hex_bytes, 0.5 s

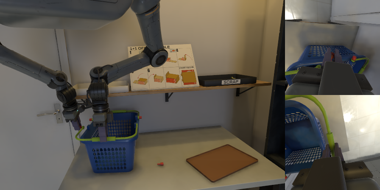R -184 340 674, 0 100 0, 0 0 -100, 16. L -367 355 850, 0 94 34, 0 -34 94, 13. Base. Camera 1372, -1 23 97, 100 5 0

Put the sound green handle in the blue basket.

7F877986C800800800FF17F97FC80A800800800FF2800800800
